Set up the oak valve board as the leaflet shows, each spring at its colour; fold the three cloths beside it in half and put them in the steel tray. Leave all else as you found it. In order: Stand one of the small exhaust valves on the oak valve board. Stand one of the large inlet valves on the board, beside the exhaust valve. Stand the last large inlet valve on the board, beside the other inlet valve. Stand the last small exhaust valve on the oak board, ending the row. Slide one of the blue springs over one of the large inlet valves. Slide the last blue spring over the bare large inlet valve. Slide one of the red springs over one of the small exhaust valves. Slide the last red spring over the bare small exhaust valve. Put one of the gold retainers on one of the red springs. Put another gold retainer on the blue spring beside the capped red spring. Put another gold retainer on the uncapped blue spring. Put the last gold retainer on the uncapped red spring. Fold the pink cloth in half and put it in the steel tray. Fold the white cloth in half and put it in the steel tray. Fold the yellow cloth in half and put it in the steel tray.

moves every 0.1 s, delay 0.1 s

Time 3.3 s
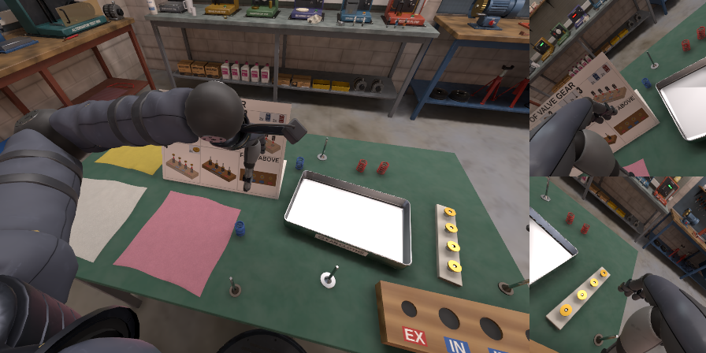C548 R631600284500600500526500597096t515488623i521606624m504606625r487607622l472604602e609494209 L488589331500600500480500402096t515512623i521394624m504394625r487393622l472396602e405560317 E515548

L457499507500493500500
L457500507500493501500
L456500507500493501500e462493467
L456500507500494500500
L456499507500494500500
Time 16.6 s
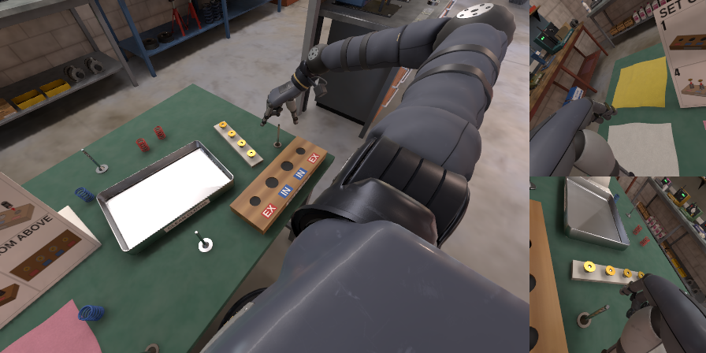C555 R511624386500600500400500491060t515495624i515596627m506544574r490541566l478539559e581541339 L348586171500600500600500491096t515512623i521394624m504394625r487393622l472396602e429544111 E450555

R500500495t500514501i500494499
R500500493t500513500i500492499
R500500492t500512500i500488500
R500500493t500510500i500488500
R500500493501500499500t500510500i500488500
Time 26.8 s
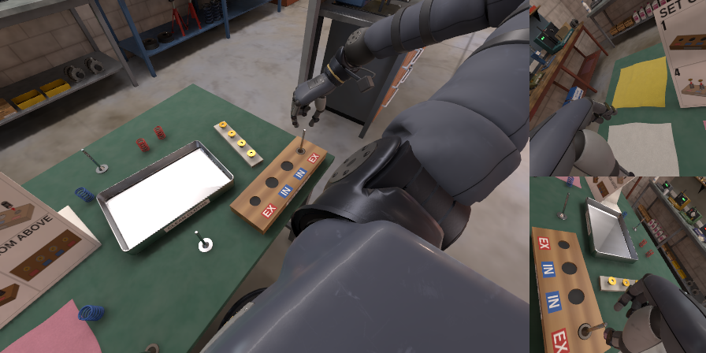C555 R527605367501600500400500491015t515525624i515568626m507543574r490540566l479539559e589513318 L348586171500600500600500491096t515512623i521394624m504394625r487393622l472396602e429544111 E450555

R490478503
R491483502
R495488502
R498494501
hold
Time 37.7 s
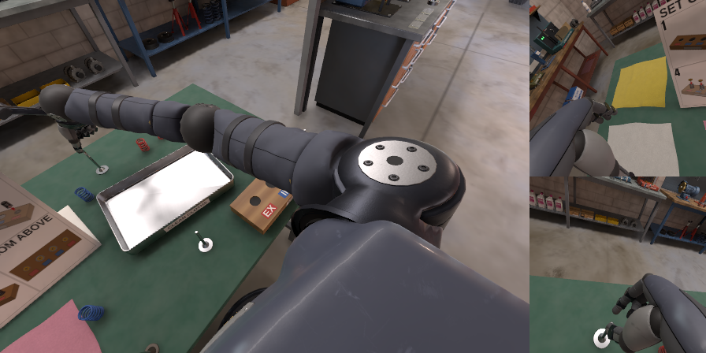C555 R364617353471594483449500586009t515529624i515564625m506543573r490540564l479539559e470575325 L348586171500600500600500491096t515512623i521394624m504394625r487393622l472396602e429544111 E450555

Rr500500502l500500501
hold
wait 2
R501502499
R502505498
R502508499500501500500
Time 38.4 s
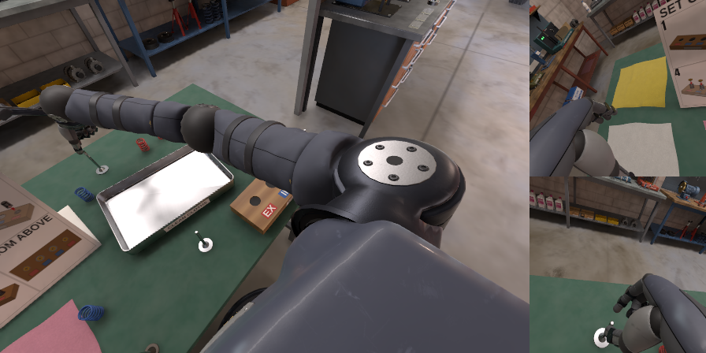C555 R364618352471594483449500586011t515528624i515565625m506544574r490540566l479539560e471576325 L348586171500600500600500491096t515512623i521394624m504394625r487393622l472396602e429544111 E450555

R501510499
R500511499
R500511499
R501511500
R501511500
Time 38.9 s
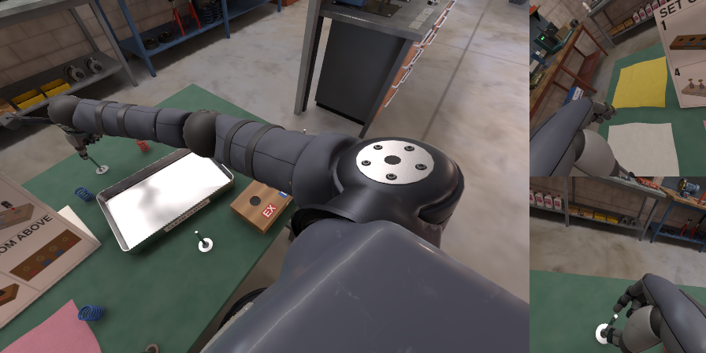C555 R365624352471594483450500587011t515528624i515565625m506544574r490540566l479539560e471578324 L348586171500600500600500491096t515512623i521394624m504394625r487393622l472396602e429544111 E450555

R500509500
R500505500
R500502500
hold
hold
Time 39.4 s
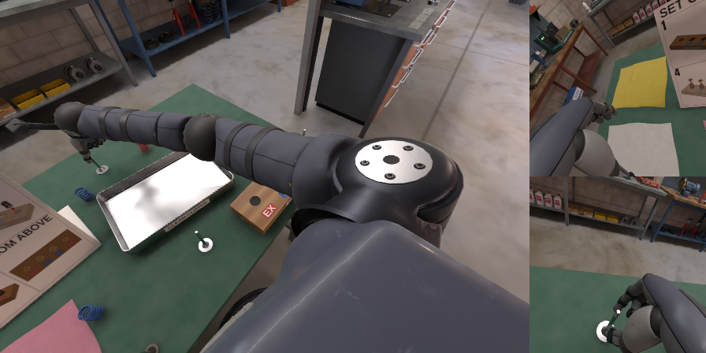C555 R365626352471594483450500587011t515528624i515565625m506544574r490540566l479539560e471579323 L348586171500600500600500491096t515512623i521394624m504394625r487393622l472396602e429544111 E450555

hold
Rt500504500i500495500
hold
Ri501495500
Rt500503500i501495500
Rt500503500i501495500
Ri500495500
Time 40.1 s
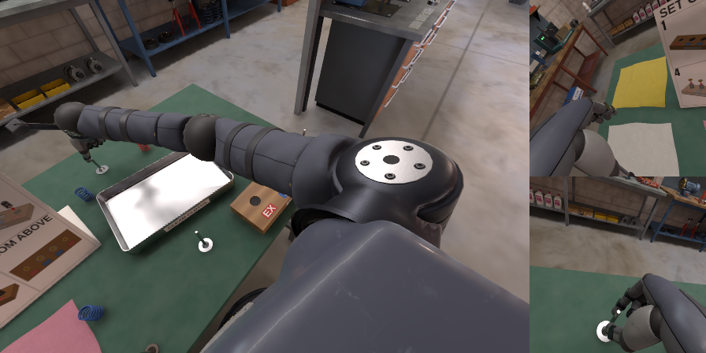C555 R365626352471594483450500587002t515533624i516558626m506544574r490540566l479539560e471579323 L348586171500600500600500491096t515512623i521394624m504394625r487393622l472396602e429544111 E450555

Rt500503500i500495500
Rt500503501i501495500
Rt500503501i501496500
Rt500501499i501496498
Rt500506497i501492497m500500498r500500498l500500498
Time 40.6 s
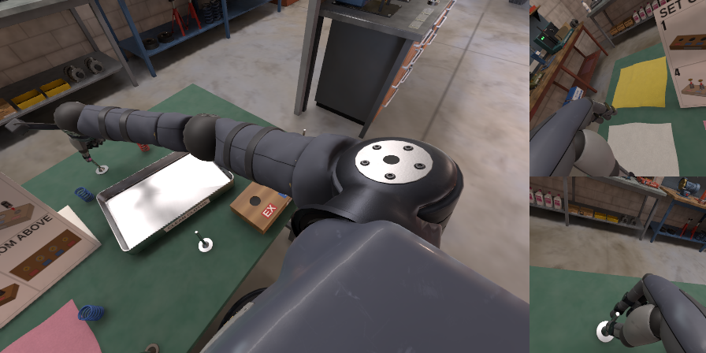C555 R365626352471594483450500587000t515535625i517554626m506544574r490540566l479539560e471579323 L348586171500600500600500491096t515512623i521394624m504394625r487393622l472396602e429544111 E450555

Rt501510496i502489496m500500497r500500497l501500497
Ri501491497m500500497
Ri501490496m500500497r500500497l501501497
Rm500500497r500500497
Rt502510497m500500497l500500498
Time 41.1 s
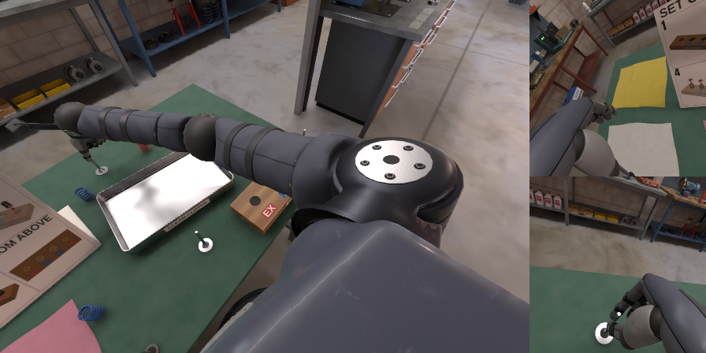C555 R365626352471594483450500587000t515536624i516552625m506544570r490540562l479540556e471579323 L348586171500600500600500491096t515512623i521394624m504394625r487393622l472396602e429544111 E450555

Ri502491497m500500497r500500497l500500498
hold
Rm500500497r500501497l500501498
hold
Rm500500497r500501498l500501498
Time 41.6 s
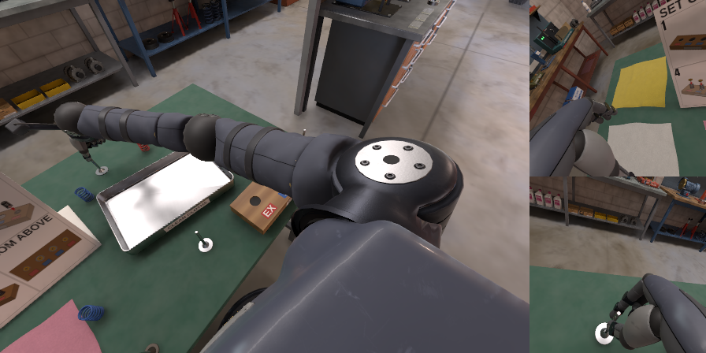C555 R365626352471594483450500587000t515536624i517553626m506544565r490541558l479540553e471579323 L348586171500600500600500491096t515512623i521394624m504394625r487393622l472396602e429544111 E450555

hold
hold
Rm500501499r499501499l500501499
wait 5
Rt503510497r500501499
hold
hold
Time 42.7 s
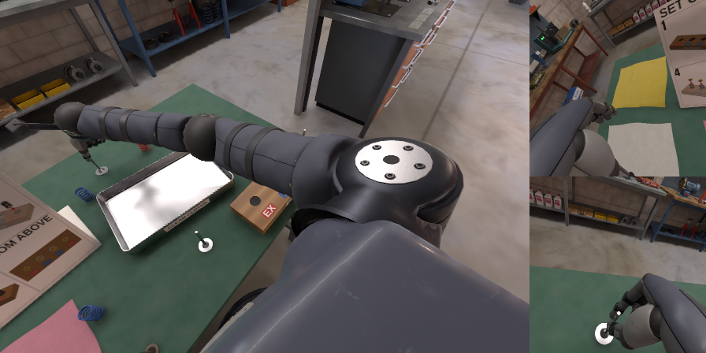C555 R365626352471594483450500587000t516536624i517553626m506545563r490543556l478542551e471579323 L348586171500600500600500491096t515512623i521394624m504394625r487393622l472396602e429544111 E450555

R500498500
R500496500
R500494500
R501494501
R501494501
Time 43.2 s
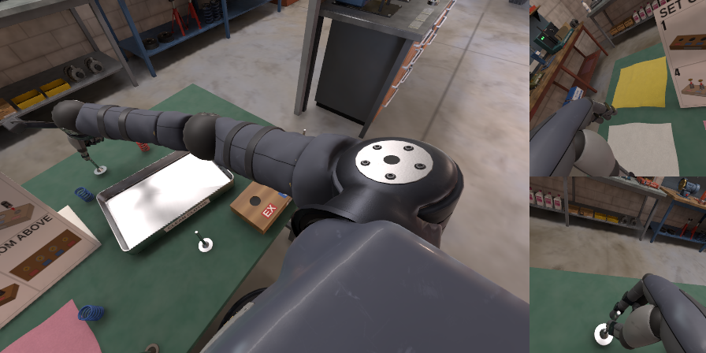C555 R365624352471594483450500587000t516536624i517553626m506545563r490543556l478542551e471579323 L348586171500600500600500491096t515512623i521394624m504394625r487393622l472396602e429544111 E450555

R501494500
R500495500
hold
hold
hold
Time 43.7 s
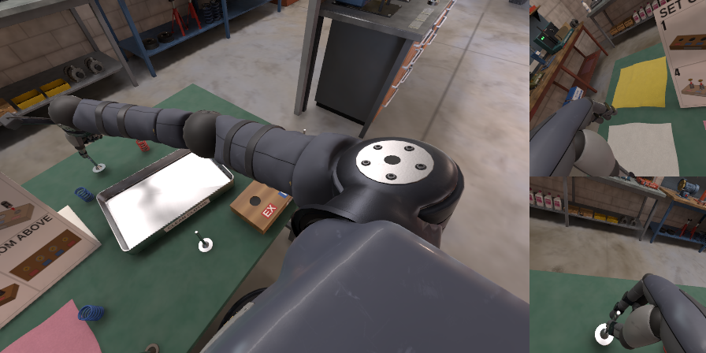C555 R365623352471594483450500587000t516536624i517553626m506545563r490543556l478542551e471578324 L348586171500600500600500491096t515512623i521394624m504394625r487393622l472396602e429544111 E450555

R501495499
R502488499
R503481499
R503477498
R506476498
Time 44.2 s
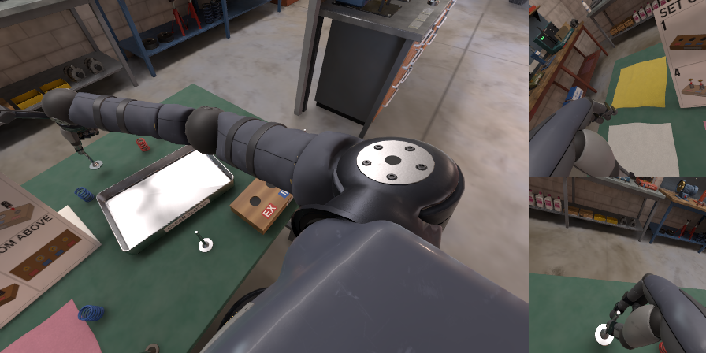C555 R365615351471594483450500587000t516536624i517553626m506545563r490543556l478542551e472576326 L348586171500600500600500491096t515512623i521394624m504394625r487393622l472396602e429544111 E450555

R510478498
R516484499500497500500e518500517
R522490500500495500500e525503521
R527495500500494500500
R530499500500494500500
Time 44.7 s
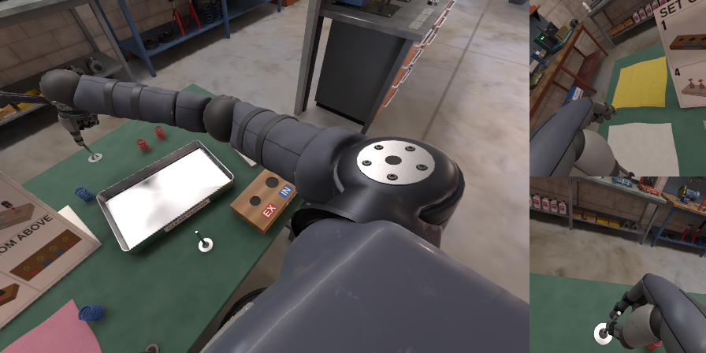C555 R377607351471594482444499583000t516536624i517553626m506545563r490543556l478542551e483577335 L348586171500600500600500491096t515512623i521394624m504394625r487393622l472396602e429544111 E450555

R531500500500494500500t503510497
R531500500500494500500
R531501500500494500500
R531501500499494500500
R531500500499494500500
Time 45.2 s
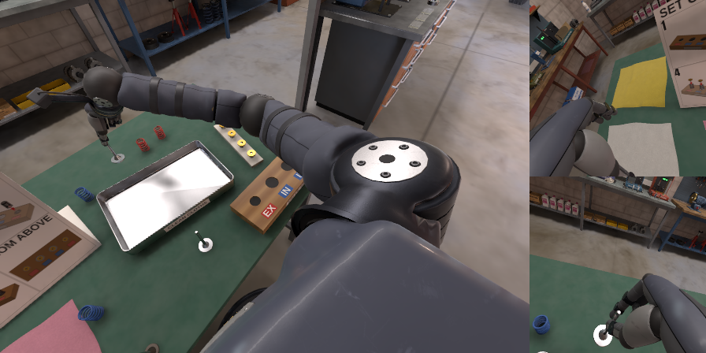C555 R392608351473594479436499577000t517537624i517553626m506545563r490543556l478542551e500583344 L348586171500600500600500491096t515512623i521394624m504394625r487393622l472396602e429544111 E450555

R531500500500494500500
R531500500500494500500
R531501501500494500500
R531501501500494500500
R530500500500494500500e532496507
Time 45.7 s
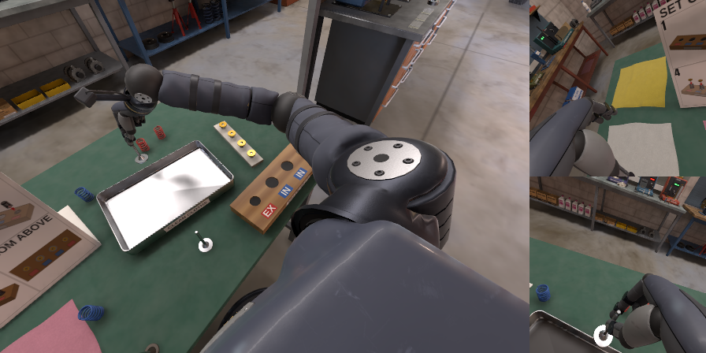C555 R409608351475594477428498570000t517537624i517553626m506545563r490543556l478542551e518584349 L348586171500600500600500491096t515512623i521394624m504394625r487393622l472396602e429544111 E450555

R530500500500494500500
R531500500500495500500
R531501500500495500500
R531500500500494500500
R531500500499494499500
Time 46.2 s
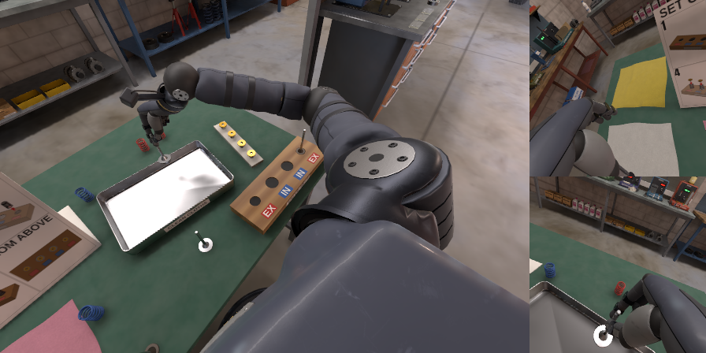C555 R426609351477594475421497562000t517537624i517553626m506545563r490543556l478542551e536582351 L348586171500600500600500491096t515512623i521394624m504394625r487393622l472396602e429544111 E450555

R530500500500494500500
R530500500500494500500
R531500500500494500500
R531500500500494500500
R531501500500494500500
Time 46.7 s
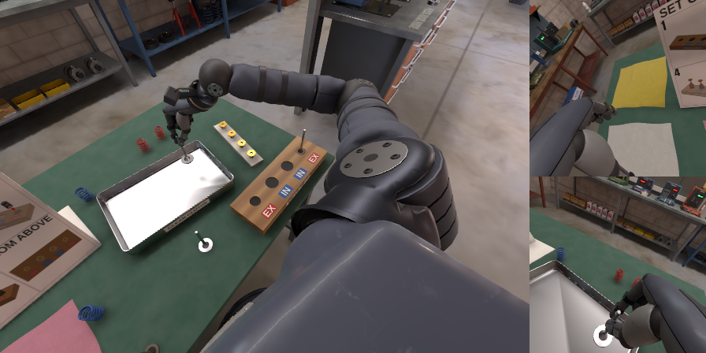C555 R443609350480594473415497553000t517537624i517553626m506545563r490543556l478542551e554576349 L348586171500600500600500491096t515512623i521394624m504394625r487393622l472396602e429544111 E450555

R531500500500494500500
R531500500500494500500
R531500500500494500500
R530500500500495500500
R530500501500495500500t500509497
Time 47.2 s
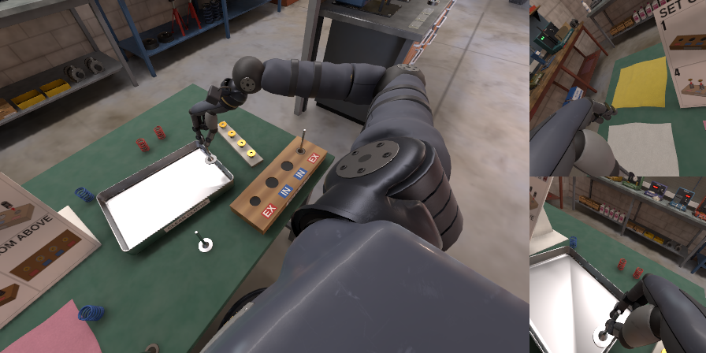C555 R462609350483594472410496542000t517537624i517553626m506545563r490543556l478542551e571565345 L348586171500600500600500491096t515512623i521394624m504394625r487393622l472396602e429544111 E450555

R531501500499494500500
R531501500500494500500
R531500500500494500500
R531500500500494500500
R530500500500494500500
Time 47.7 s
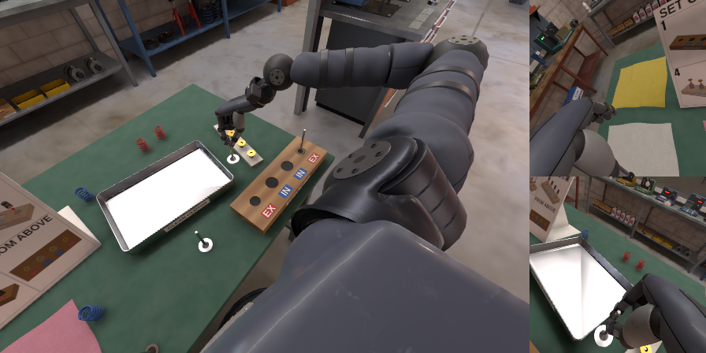C555 R479610350486594470405496532000t517537624i517553626m506545563r490543556l478542551e583549338 L348586171500600500600500491096t515512623i521394624m504394625r487393622l472396602e429544111 E450555

R530501500500494500500
R531501500500494500500e513482485
R531500500500494500500e513483484
R531500500500494500500e511485485
R531501500500494499500e510488486
